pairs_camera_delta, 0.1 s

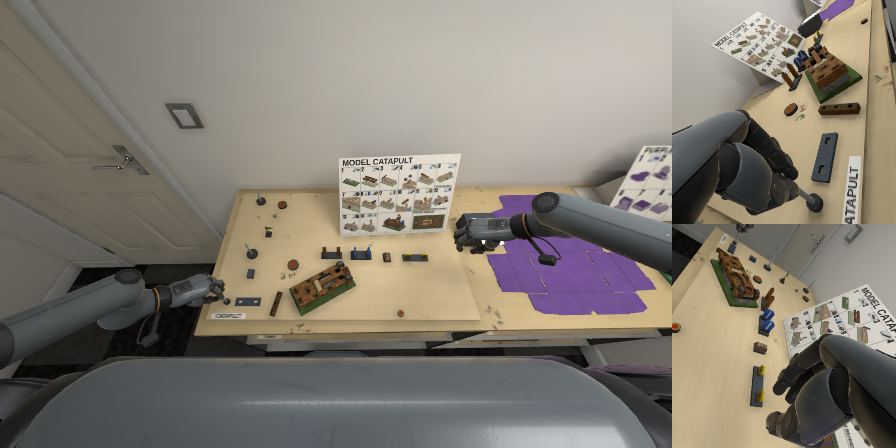R 390 72 663, 0 55 83, -91 -35 23, 19, tips 17 29 124, 25 64 125, 6 65 125, -13 40 67. L -363 221 684, 14 46 88, -75 62 -21, 0, tips 17 -38 124, 24 -53 125, 6 -54 125, -13 -40 67. Base. Head 0 56. Camera 773, 0 -56 -83

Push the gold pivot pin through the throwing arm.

R: position x=+0 y=+0 z=+0 grip=-1 thumb thumb_x=+0 thumb_y=+0 thumb_z=+0 index index_x=+0 index_y=+0 index_z=+0 middle middle_x=+0 middle_y=+0 middle_z=+0 ring ring_x=+0 ring_y=+0 ring_z=+0 | L: position x=+0 y=-1 z=-2 rotation rx=+0.0 ry=-0.1 rz=+0.0 thumb thumb_x=+0 thumb_y=-4 thumb_z=+0 index index_x=-1 index_y=+2 index_z=+0 middle middle_x=+0 middle_y=+0 middle_z=-1 ring ring_x=+0 ring_y=+0 ring_z=-1 | base forward=+0 left=+0 turn_left=+0.0
